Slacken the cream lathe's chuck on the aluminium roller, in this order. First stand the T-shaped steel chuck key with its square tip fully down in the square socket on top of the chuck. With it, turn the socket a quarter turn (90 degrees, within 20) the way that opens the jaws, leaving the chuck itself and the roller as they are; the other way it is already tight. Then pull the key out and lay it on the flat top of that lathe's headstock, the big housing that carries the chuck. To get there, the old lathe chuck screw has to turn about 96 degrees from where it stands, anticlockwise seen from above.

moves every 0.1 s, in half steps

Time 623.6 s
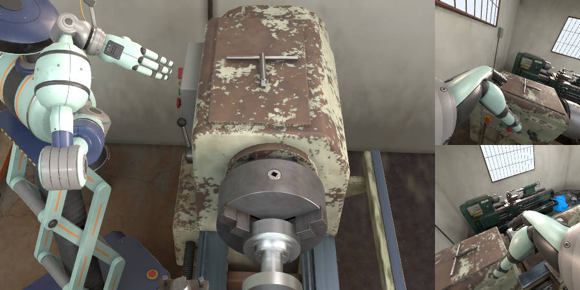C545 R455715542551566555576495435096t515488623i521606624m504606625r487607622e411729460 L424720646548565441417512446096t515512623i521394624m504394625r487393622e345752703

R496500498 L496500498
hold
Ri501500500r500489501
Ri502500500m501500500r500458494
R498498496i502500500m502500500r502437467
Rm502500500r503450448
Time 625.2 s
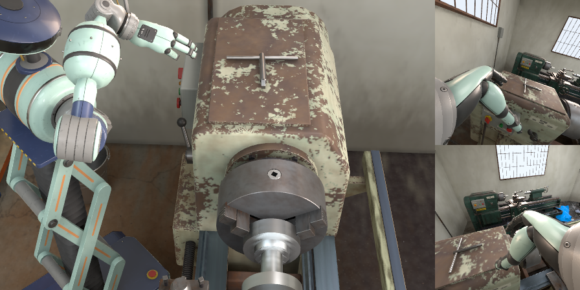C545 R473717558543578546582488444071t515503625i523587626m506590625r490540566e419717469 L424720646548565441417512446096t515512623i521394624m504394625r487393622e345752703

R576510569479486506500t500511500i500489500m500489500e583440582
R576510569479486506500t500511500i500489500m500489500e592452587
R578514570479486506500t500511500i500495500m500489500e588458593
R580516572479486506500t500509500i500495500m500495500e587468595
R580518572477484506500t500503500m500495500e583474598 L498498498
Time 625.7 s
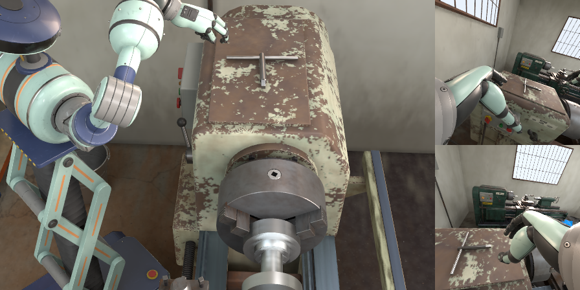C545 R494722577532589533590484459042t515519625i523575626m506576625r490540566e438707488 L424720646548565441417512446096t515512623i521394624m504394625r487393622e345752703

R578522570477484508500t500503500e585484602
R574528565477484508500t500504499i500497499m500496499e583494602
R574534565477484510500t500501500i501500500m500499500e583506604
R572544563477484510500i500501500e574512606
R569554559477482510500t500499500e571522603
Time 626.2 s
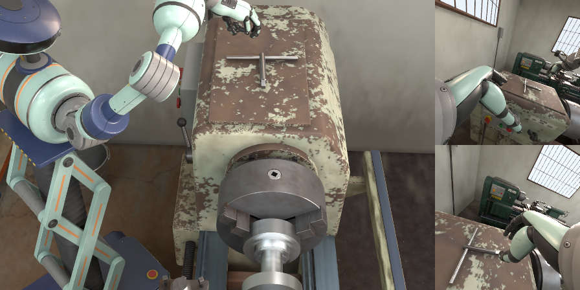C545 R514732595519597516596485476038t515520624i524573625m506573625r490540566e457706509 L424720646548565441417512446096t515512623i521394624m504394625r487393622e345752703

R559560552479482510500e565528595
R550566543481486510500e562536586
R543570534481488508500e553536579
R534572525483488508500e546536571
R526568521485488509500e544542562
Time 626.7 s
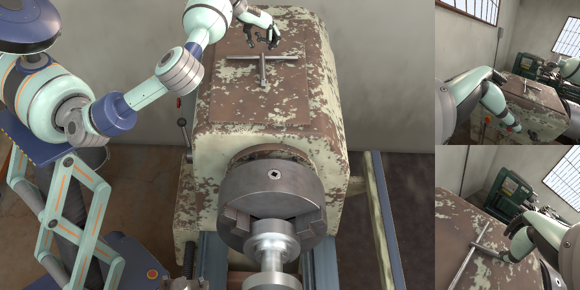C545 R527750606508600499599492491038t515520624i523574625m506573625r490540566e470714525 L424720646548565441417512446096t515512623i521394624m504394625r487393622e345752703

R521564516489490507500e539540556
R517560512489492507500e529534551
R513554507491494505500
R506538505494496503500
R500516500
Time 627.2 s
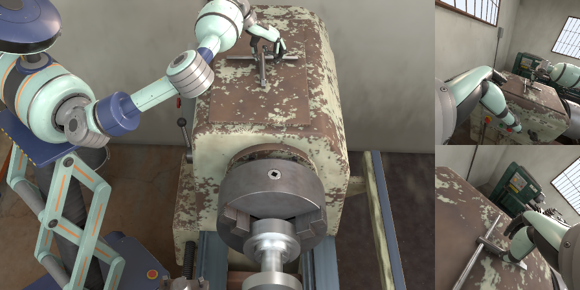C545 R531764609503600491600496497038t515520624i523574625m506573625r490540566e475721531 L424720646548565441417512446096t515512623i521394624m504394625r487393622e345752703

hold
R496498496500500500500
hold
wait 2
R496498498
R494496495
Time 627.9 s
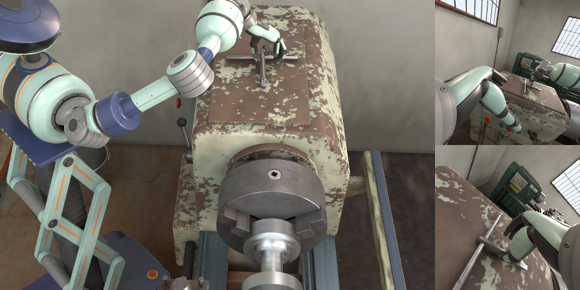C545 R531764609503600491600497498038t515520624i523574625m506573625r490540566e475721531 L424720646548565441417512446096t515512623i521394624m504394625r487393622e345752703

R492496495
R494498495
hold
hold
R492502503
R485506511500498500500
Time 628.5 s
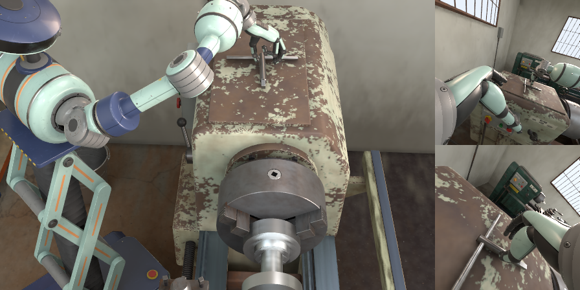C545 R530764609503600491600497498038t515520624i523574625m506573625r490540566e475721531 L424720646548565441417512446096t515512623i521394624m504394625r487393622e345752703

R485518509
R490528503
R496528498
R498520496
R498514496
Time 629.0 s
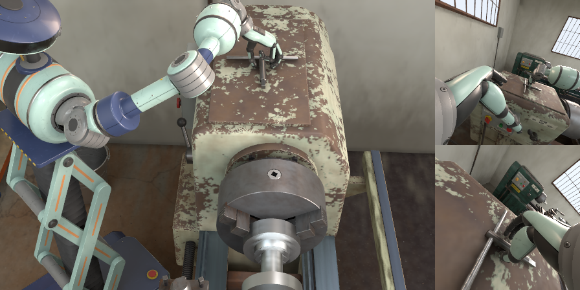C545 R529770610503600491600497499038t515520624i523574625m506573625r490540566e476722531 L424720646548565441417512446096t515512623i521394624m504394625r487393622e345752703

R496510498
R496512498
hold
Rt501498501
hold
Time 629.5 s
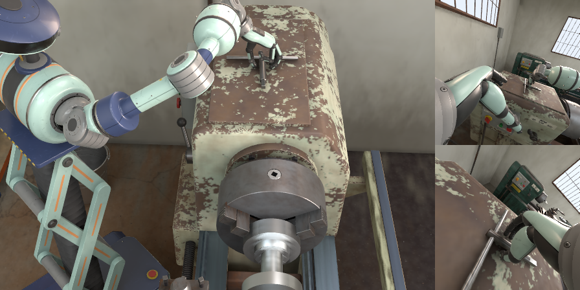C545 R528770611503600492600497499036t514522624i523574625m506573625r490540566e476722531 L423720646548565441417512446096t515512623i521394624m504394625r487393622e345752703

Rt501499501i500498500m500498500
R498506496t501503501i500495500m500495500
R498504496
Rt501504500i500495500m500495500
R500504496t500505500i500495500m500495500
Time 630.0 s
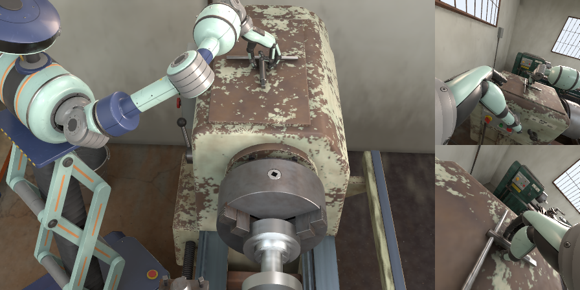C545 R528770611503600491600497499031t515523625i523569625m506569625r490540566e476722531 L423720646548565441417512446096t515512623i521394624m504394625r487393622e345752703

Rt500506500i500495500m500495500
Ri500495500m500495500
Rt501507500i500495500m500495500
Rt501507499i500495500m500495500
Rt501508500i500495500m500499500
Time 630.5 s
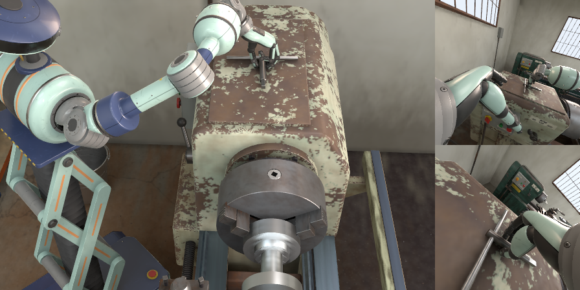C545 R528770611503600491600497499019t514527625i524562626m506562626r490540566e476722531 L423720646548565441417512446096t515512623i521394624m504394625r487393622e345752703

Rt501507499i500500499
Rt501507498i500497499m500496498
Rt502517494i499492497m500491496r500500498
Rt503525490i498486495m499486493r500500497
Rt503527490i497486495m499486494r500500497
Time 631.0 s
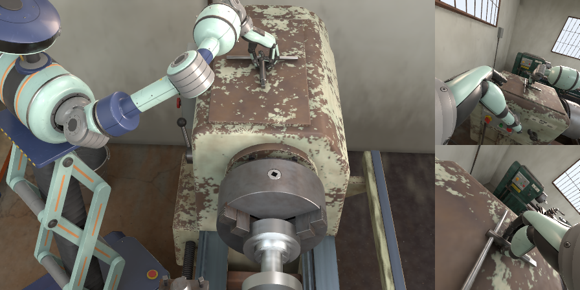C545 R528770610503600491600497499013t515531624i524560625m506560625r490540564e476722531 L423720646548565441417512446096t515512623i521394624m504394625r487393622e345752703

Rr500500497
Rr500500497
Rr500500497
Rr500500497
hold
Rt504527489r500501497
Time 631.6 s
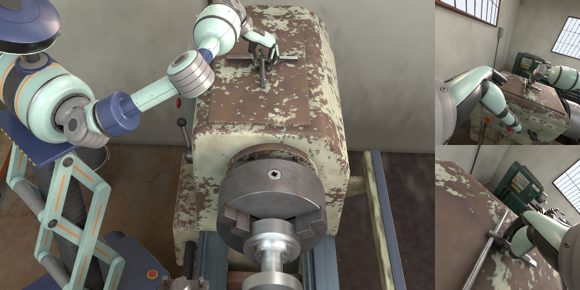C545 R528770611503600491600497499013t514532624i523559625m506559625r490540559e476722531 L423720646548565441417512446096t515512623i521394624m504394625r487393622e345752703

R498502496
R498492496
R499478494t504526490r500501499
R499464488e504504522
R496454484502502498500
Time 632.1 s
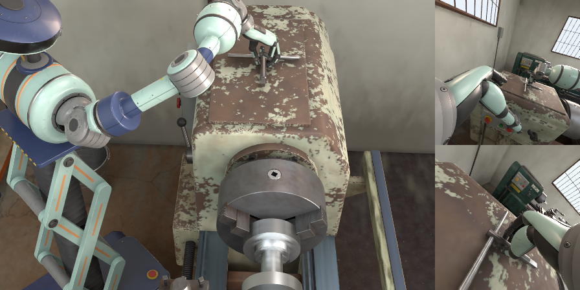C545 R529767610503600491600497499013t515532624i523560625m506559625r490542556e476721531 L424720646548565441417512446096t515512623i521394624m504394625r487393622e345752703

R494448475501508494500
R495446469499514490500
R496450461499518490500
R496454453499520488500
R497456445497522486500
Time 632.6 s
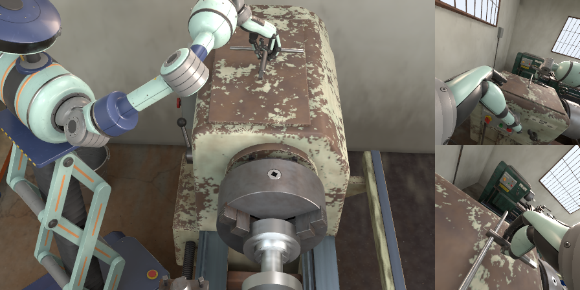C545 R529756601510599490598489486013t515532624i523560625m506559625r490542556e472717527 L424720646548565441417512446096t515512623i521394624m504394625r487393622e345752703

R498458440497524486500
R496458433495526485500e496496504
R497460427494528483500
R498464419494530483500t502526490r500501500
R498466413492532483500
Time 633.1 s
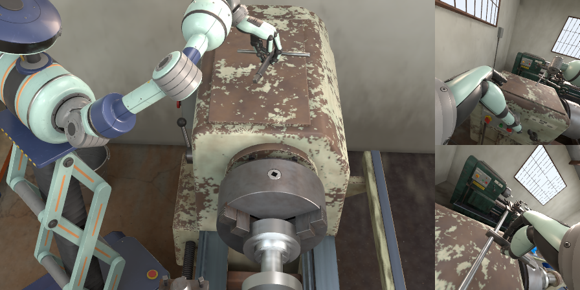C545 R530746583521596482589474463013t515532624i523560625m506559625r490542556e468714519 L424720646548565441417512446096t515512623i521394624m504394625r487393622e345752703

R499468407492534483500
R499470401492534483500
R500474398496530482500
R500476394502524478500e485500464
R498480389513516473500e469496445
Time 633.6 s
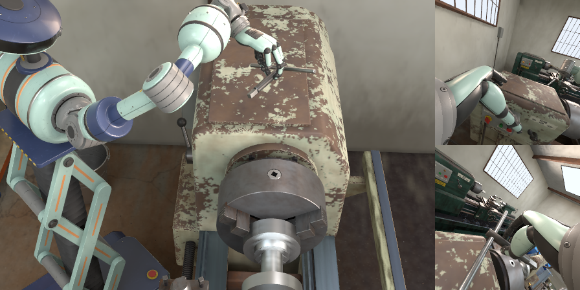C545 R532739557530591472570459442013t515532624i523559625m506559625r490543556e463714506 L424720646548565441417512446096t515512623i521394624m504394625r487393622e345752703

R496484393519508472500e458498434
R493490401525500472500e457508428
R494492411527494472500e469532425
R495494423527490474500e485560424
R494498431526488476500
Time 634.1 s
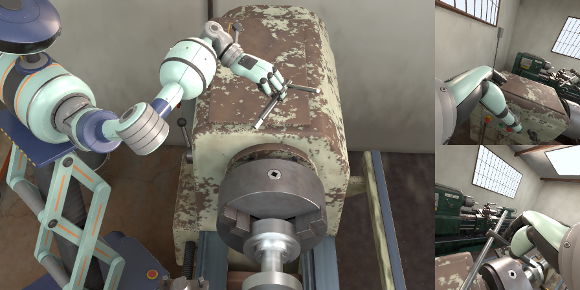C545 R533738534553585493560457433013t514532624i523559625m506559625r490543556e451724479 L423720646548565441417512446096t515512623i521394624m504394625r487393622e345752703

R496500441526488480500
R495498451524488484500e490558459
R492498457524488484500e469526467
R490496461524488484500e457510470
R490498461526486484500e454510472
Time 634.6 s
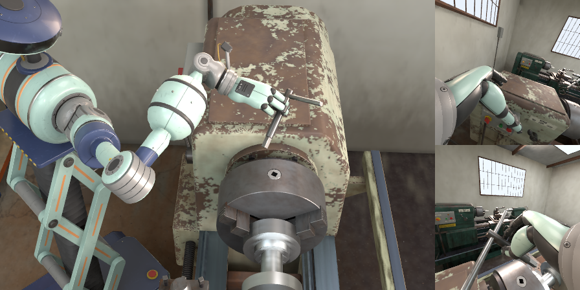C545 R534739523564574519562463431013t514532624i523559625m506559625r490543556e441741463 L424720646548565441417512446096t515512623i521394624m504394625r487393622e345752703

R494502459528484485500e458522472
R498506462530482485500
R499508464532482485500
R497506468532482485500
R495506469531484487500
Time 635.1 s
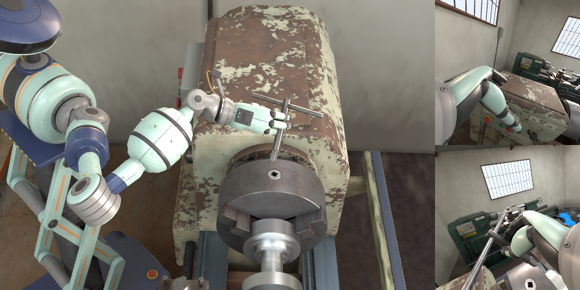C545 R535741514568555548569474432013t513532624i523559625m506559625r490543556e423750454 L424720646548565441417512446096t515512623i521394624m504394625r487393622e345752703

R495508471531484489500
R496510474533484489500
R498510476531484489500
R500512478529486491500
R500512482529486493500
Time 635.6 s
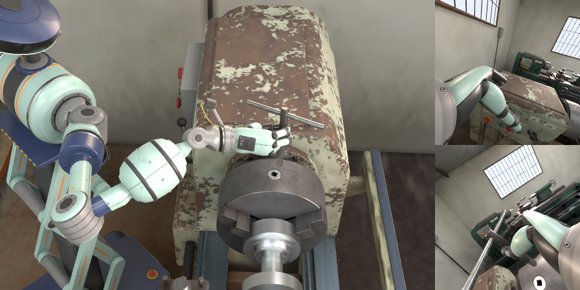C545 R535744508564531570576486437013t513532624i523559625m506559625r490543556e414760450 L424720646548565441417512446096t515512623i521394624m504394625r487393622e345752703

R498510484527488494500
R497510486526490496500
R497510488524490498500
R497512488520490498500
R497516488514492501500
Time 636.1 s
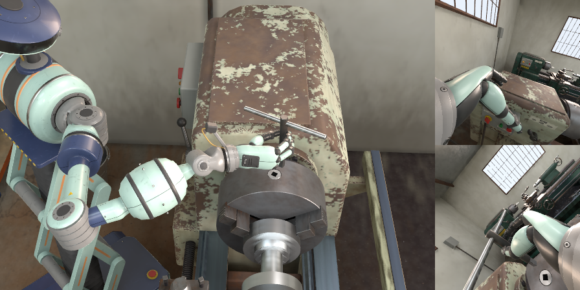C545 R535747506558512581582497442013t513532624i523559625m506559626r490543556e411764449 L424720646548565441417512446096t515512623i521394624m504394625r487393622e345752703

R497518490510494503500
R497512494
hold
hold
hold
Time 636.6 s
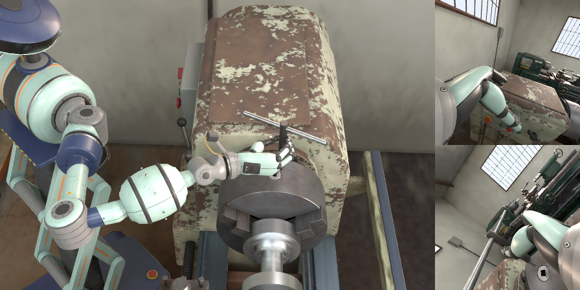C545 R535750505555509583583500444013t513532624i523559625m506559626r490543556e410764449 L424720646548565441417512446096t515512623i521394624m504394625r487393622e345752703

hold
hold
R495496493
hold
hold
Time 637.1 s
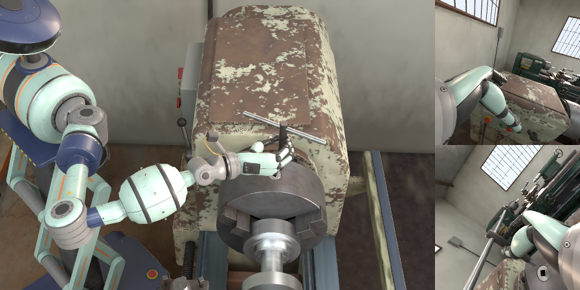C545 R535750505555509583583500444013t513532624i523559625m506559626r490543556e410763449 L424720646548565441417512446096t515512623i521394624m504394625r487393622e345752703

R495496493
R491500493502500500500
R484504495504502502500t505526490
R482508496
R482508496502502502500
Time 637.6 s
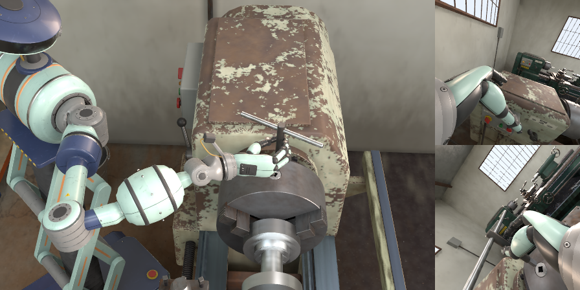C545 R533752505556508582582502443013t513532624i523559625m506559626r490543556e408766449 L424720646548565441417512446096t515512623i521394624m504394625r487393622e345752703

R486512497
R492514497
R496508496
hold
hold
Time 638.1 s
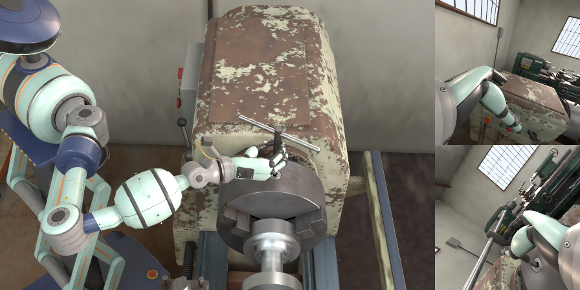C545 R532754505557508582582503443013t513532624i523559625m506559626r490543556e407768449 L424720646548565441417512446096t515512623i521394624m504394625r487393622e345752703

hold
R494498495
R494500495500502498500
R497502494
R496502496
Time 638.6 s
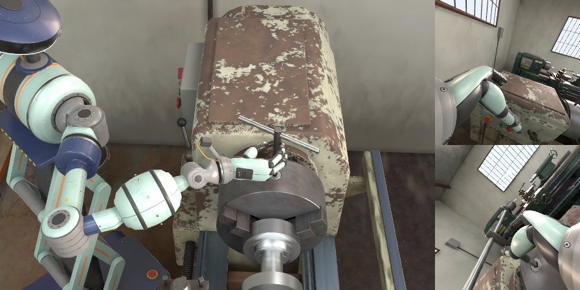C545 R531755505558508581581502442013t513532624i523559625m506559626r490543556e407771449 L424720646548565441417512446096t515512623i521394624m504394625r487393622e345752703

R496504496
R496504498
R496506496
R496508496
R494504495
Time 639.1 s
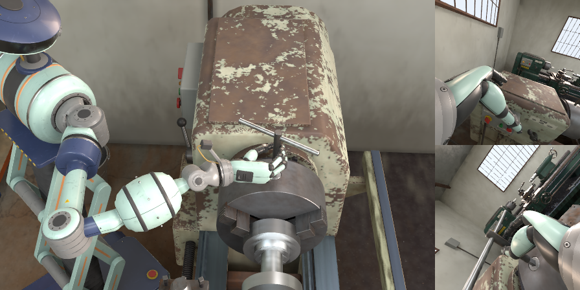C545 R532757505558508581581502442013t513532624i523559625m506559626r490543556e407772449 L424720646548565441417512446096t515512623i521394624m504394625r487393622e345752703

hold
R496498496t506526490
hold
hold
R496502496
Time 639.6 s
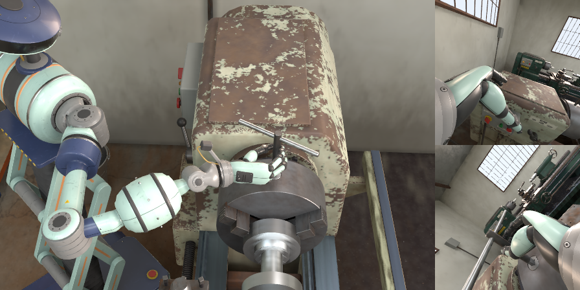C545 R532758505558508581581502442013t514532624i523559625m506559626r490543556e407772449 L424720646548565441417512446096t515512623i521394624m504394625r487393622e345752703

R496508496
R494512495
R496512496
R496508496
R496506496
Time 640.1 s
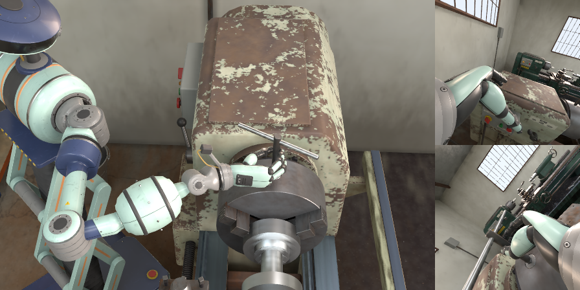C545 R531761505558508581582502442013t514532624i523559625m506559626r490543556e407775449 L424720646548565441417512446096t515512623i521394624m504394625r487393622e345752703

hold
hold
R496500496t505523492i499488496m500490496
Rt504518495i500495499m500492497
Rt502499501i501513503m500504500r500494512
Rt500474502i501531502m500523502r499501543
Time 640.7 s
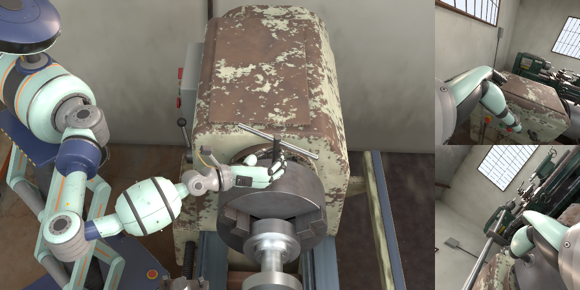C545 R531762505558508581582502442015t514532625i524562627m506561626r490541558e407775449 L424720646548565441417512446096t515512623i521394624m504394625r487393622e345752703

Rt499464501i499538500m500539501r497541564
Rt500465499i498527498m498540499r496563552
Rt501479497i496517496r498555522
Rt501488497i498509497r501526501
Rr501514497
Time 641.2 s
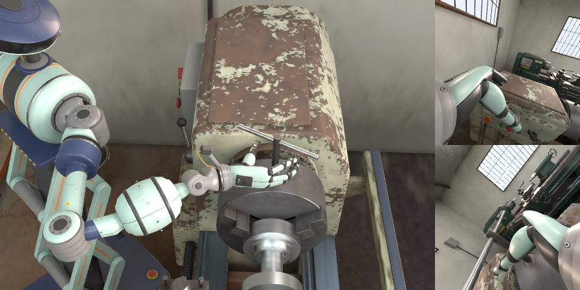C545 R531762505558508581581502442096t515491624i521602626m504606626r487598624e407775449 L424720646548565441417512446096t515512623i521394624m504394625r487393622e345752703

hold
Re534518503
Re534528503
Ri500503499e538540506
Re541548508
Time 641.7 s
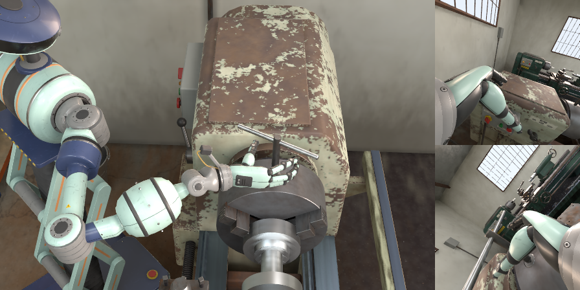C545 R531762505558508581581502442096t515488623i521603625m504606626r488607621e407779449 L424720646548565441417512446096t515512623i521394624m504394625r487393622e345752703

Re539546508
Re541546510
R495496491e537538510
R488496481e518516504
R479494470e504498500
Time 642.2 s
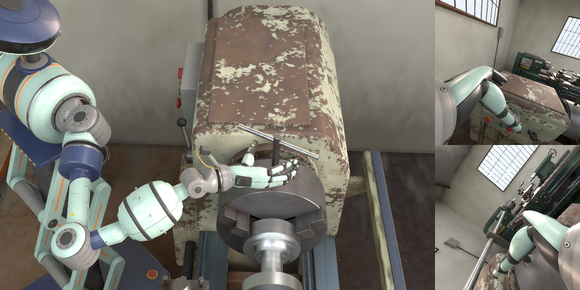C545 R531761504558508581581502442096t515488623i521605625m504606626r488607621e408787451 L424720646548565441417512446096t515512623i521394624m504394625r487393622e345752703

R473490463e494488497
R475482464496500502500e498478496
R481480468489500505500e507468495
R484478476485498507500
R490478483481498508500
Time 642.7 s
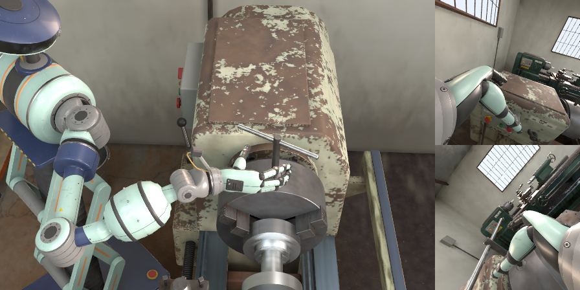C545 R525757497557515581582501442096t515488623i521605625m504606626r488607621e401781450 L424720646548565441417512446096t515512623i521394624m504394625r487393622e345752703

R491476487479500512500
R493474489477500512500
R493474491475500512500
R495474493473500513500
R496474498471502513500
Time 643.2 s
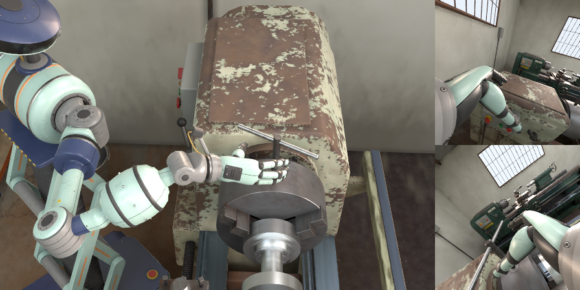C545 R524752495554539575582497443096t515488623i521605625m504606626r488607621e403770449 L424720646548565441417512446096t515512623i521394624m504394625r487393622e345752703

R498474498468502515500
R500474502468504515500
R500476504468508515500
R499478506470514515500
R499480508473518513500
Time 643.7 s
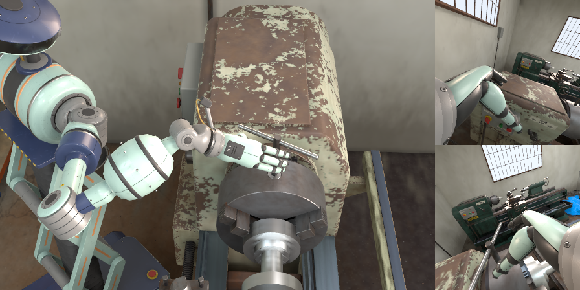C545 R524747496551566556579492439096t515488623i521605625m504606626r488607621e409754451 L424720646548565441417512446096t515512623i521394624m504394625r487393622e345752703

R501482510473520513500e560428524
R501482510474522516500e564432526
R503486510476522516500e567430533
R505490513478524516500
R505490513478524516500
